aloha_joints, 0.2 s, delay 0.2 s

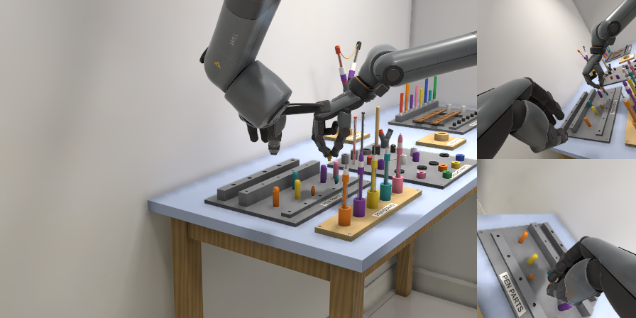R joints 0 36 -30 92 24 -38 11, 517 -254 102, 2 0 -100, 94 33 2, 0, tips 17 39 124, 24 56 124, 6 54 125, -13 40 65. L joints 49 63 -85 93 -160 -19 -129, 487 87 207, 17 -48 -86, -50 71 -50, 14, tips 17 -32 124, 25 -62 124, 6 -62 125, -14 -63 121. Torso joints 889. Camera -12 1062 491, 48 -83 -28, -87 -50 -1
[0.849, 1.104, -1.489, 1.618, -2.786, -0.337, -2.250, 0.15, 0.017, -0.032, 0.124, 0.025, -0.062, 0.124, 0.006, -0.062, 0.125, -0.014, -0.063, 0.121, -0.003, 0.620, -0.516, 1.614, 0.425, -0.659, 0.184, 0.00, 0.017, 0.039, 0.124, 0.024, 0.056, 0.124, 0.006, 0.054, 0.125, -0.013, 0.040, 0.065, 0.889]

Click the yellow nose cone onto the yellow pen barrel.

[0.849, 1.103, -1.489, 1.619, -2.786, -0.336, -2.251, 0.14, 0.017, -0.031, 0.123, 0.025, -0.062, 0.125, 0.006, -0.063, 0.125, -0.014, -0.062, 0.121, -0.046, 0.881, -0.578, 1.887, 0.719, -0.664, -0.045, 0.00, 0.017, 0.042, 0.123, 0.024, 0.055, 0.124, 0.006, 0.051, 0.125, -0.013, 0.040, 0.065, 0.889]
